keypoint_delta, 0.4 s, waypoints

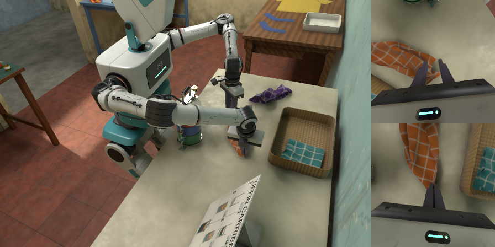R 199 828 732, 12 96 25, 91 0 -42, 2. L 169 809 977, 2 100 -1, -42 2 91, 36. Base. Camera 855, -4 66 75, 100 6 0

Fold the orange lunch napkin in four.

R500500500504500498496500502 L500526500500501500500501500 B500500500
